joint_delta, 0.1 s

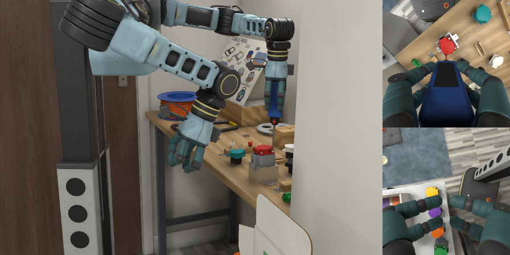R joints 40 97 -70 134 -95 89 115, 202 -374 196, -43 -10 -90, -23 97 0, 9, tips 19 -13 109, 19 12 109, -19 13 109, -19 -13 109. L joints 79 25 -86 94 -99 91 147, 462 56 245, -2 1 -100, 20 98 0, 31, tips 19 24 130, 19 -24 130, -19 -25 130, -19 26 131. Torso joints 828. Base. Camera 293 -1351 575, -6 96 -28, 100 6 -1

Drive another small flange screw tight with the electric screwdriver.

R500500500502500501502500t500500500i500500500m500500500r500500500 L497518496542481489524485t499477491i504536482m504538480r504461480 B500500500
